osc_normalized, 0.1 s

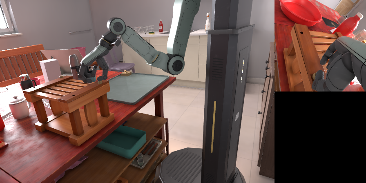R 294 451 213, 0 1 -100, 56 83 1, 9, tips 22 37 126, 23 78 130, 8 52 89, -13 48 80. Base. Camera -409 901 469, 66 -66 -36, -73 -68 -9

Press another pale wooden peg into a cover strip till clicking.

[0.000, 0.000, 0.000, 0.000, 0.000, 0.000, 0.73, 0.000, -0.006, 0.008, 0.000, 0.000, 0.000, 0.000, 0.000, 0.000, 0.000, 0.000, 0.000, 0.000, 0.000, 0.000]
